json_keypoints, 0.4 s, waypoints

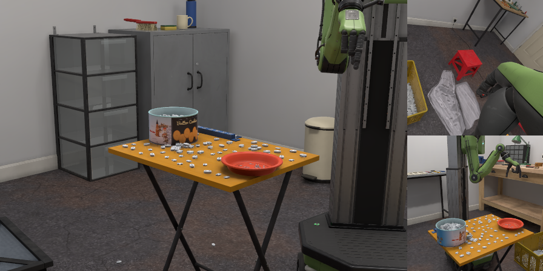R 411 -170 301, -2 1 -100, 99 -10 -2, 60, tips 15 -4 125, 15 97 125, 6 44 74, -10 40 66. Base. Camera 1838 -412 444, -96 -11 -24, -11 99 1
{"arm": {"points": [412.8, -171.2, 421.0, 371.3, -165.8, 301.7, 450.6, -173.6, 300.3], "thumb": [15.3, -4.5, 124.6], "index": [15.5, 96.9, 125.4], "middle": [6.0, 43.7, 74.1], "ring": [-10.0, 40.2, 66.1]}, "base": [0.0, 0.0, 0.000]}

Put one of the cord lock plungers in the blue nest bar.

{"arm": {"points": [425.1, -276.1, 369.7, 395.9, -260.3, 251.6, 438.6, -288.0, 248.4], "thumb": [16.4, 15.3, 106.7], "index": [16.6, 75.5, 107.0], "middle": [6.1, 43.7, 74.0], "ring": [-10.1, 40.0, 66.5]}}
